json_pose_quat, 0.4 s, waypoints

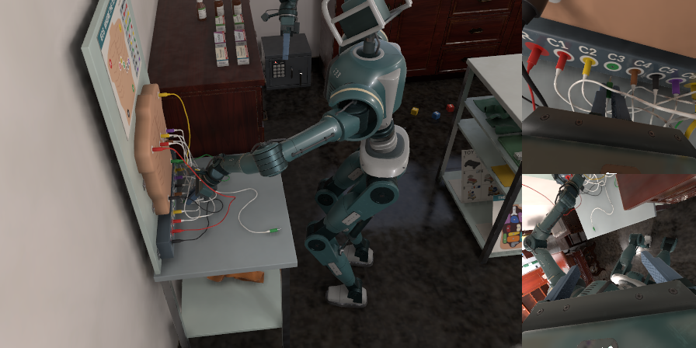R 324 -87 1175, -5 60 -80, 17 -79 -59, 110. L 596 358 812, 65 22 -73, 32 -95 0, 11. Base. Camera 18 1448 2028, 20 -71 -68, -97 -23 -4
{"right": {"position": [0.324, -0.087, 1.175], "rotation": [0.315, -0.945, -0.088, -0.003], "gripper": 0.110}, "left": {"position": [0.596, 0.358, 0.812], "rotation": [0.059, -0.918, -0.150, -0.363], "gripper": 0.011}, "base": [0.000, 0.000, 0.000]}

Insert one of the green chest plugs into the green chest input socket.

{"left": {"position": [0.605, 0.361, 0.812], "gripper": 0.000}}
